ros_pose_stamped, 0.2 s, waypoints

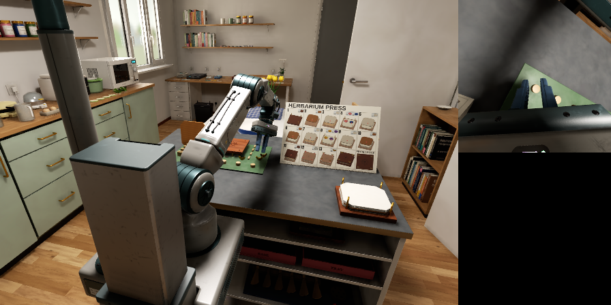R 591 -106 98, -55 5 -83, -48 80 36, 20. Base. Camera -451 -258 560, 87 25 -42, 27 -96 -1
pose: {position: {x: 0.5909, y: -0.1059, z: 0.0975}, orientation: {x: 0.294, y: -0.911, z: -0.114, w: 0.264}}
gripper: {position: 0.0197}
base: {forward: 0.0000, left: 0.0000, turn_left: 0.000}

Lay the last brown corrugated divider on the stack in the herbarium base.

pose: {position: {x: 0.6157, y: -0.0552, z: 0.0990}, orientation: {x: 0.378, y: -0.884, z: -0.225, w: 0.160}}
